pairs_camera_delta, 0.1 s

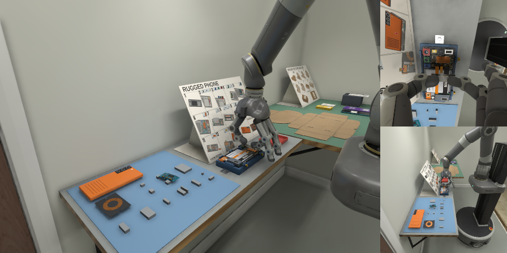R 211 66 778, 0 94 33, 72 23 -65, 16, tips 0 -22 158, 30 94 177, 0 18 160, -30 97 176. Base. Camera 1183, -1 -94 -33

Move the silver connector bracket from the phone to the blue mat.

position x=-23 y=+3 z=-37 rotation rx=-0.1 ry=+0.0 rz=-0.1 grip=-14 thumb thumb_x=+0 thumb_y=+8 thumb_z=-4 index index_x=+0 index_y=+1 index_z=+0 middle middle_x=+0 middle_y=-11 middle_z=-6 ring ring_x=+0 ring_y=-2 ring_z=+0 | base forward=+0 left=+0 turn_left=+0.0
